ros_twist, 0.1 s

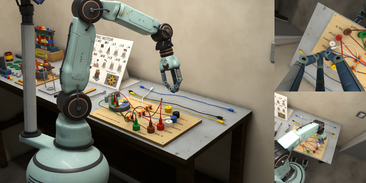R 325 -268 192, -9 -32 -95, 12 94 -32, 0, tips 0 -3 146, 9 4 148, -9 5 148. Base. Camera -943 -977 782, 75 54 -38, 57 -82 -5

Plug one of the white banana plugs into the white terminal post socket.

twist: {linear: {x: 0.112, y: 0.220, z: -0.021}, angular: {x: 0.18, y: -0.21, z: -0.77}}
gripper: {position: 0.000}
thumb: {thumb_x: 0.000, thumb_y: 0.000, thumb_z: 0.000}
index: {index_x: 0.000, index_y: 0.000, index_z: 0.000}
middle: {middle_x: 0.000, middle_y: 0.000, middle_z: 0.000}
cmd_vel: {linear: {x: 0.000, y: 0.000}, angular: {z: 0.00}}
